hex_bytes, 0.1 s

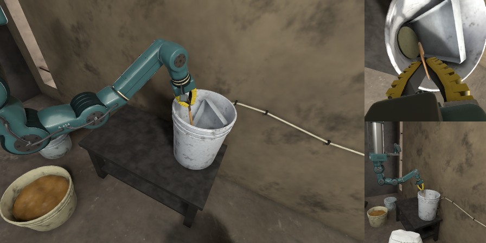R 72 449 587, 32 92 23, 88 -38 29, 0. Base. Camera 829, 7 69 73, 99 -10 0

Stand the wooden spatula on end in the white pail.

7BF8118D085C81A7E2FFF800800800
